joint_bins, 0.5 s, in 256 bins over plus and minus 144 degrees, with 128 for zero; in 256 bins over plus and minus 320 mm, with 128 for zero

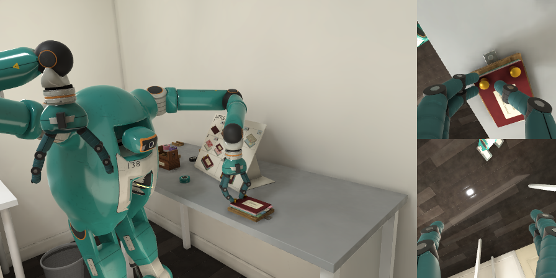R joints 89 109 -57 121 117 -99 -9, 310 -384 325, 1 0 -100, 68 73 1, 126, tips 0 -75 146, 12 74 147, -12 74 147. L joints 80 59 -81 111 -98 75 116, 416 175 52, 0 0 -100, 69 72 0, 22, tips 0 20 145, 12 -19 147, -12 -19 147. Torso joints 479. Base. Camera 905 -796 539, -50 83 -24, 86 51 -6

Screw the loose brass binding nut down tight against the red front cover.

128 128 128 128 128 128 128 255 128 128 128 128 128 128 128 128 128 127 128 130 129 127 129 170 45 128 128 128 128 128 128 128 128 128 128 128 128 128
